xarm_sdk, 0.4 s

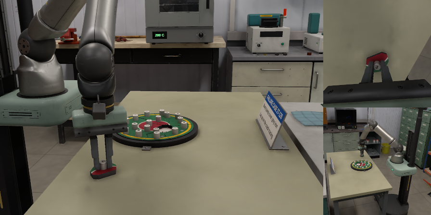R 369 -397 26, 0 0 -100, -91 -41 0, 16. Base. Camera 599 -1070 354, -14 95 -28, 99 14 -2
arm.set_servo_cartesian([368.5, -396.9, 25.5, -179.8, 0.0, -65.8])
arm.set_gripper_position(124)
base.move(0.0, 0.0, 0.0)

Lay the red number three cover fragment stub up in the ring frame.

arm.set_servo_cartesian([370.9, -390.8, 68.7, -179.8, -0.1, -73.6])
arm.set_gripper_position(1)
base.move(0.0, -0.1, 0.0)
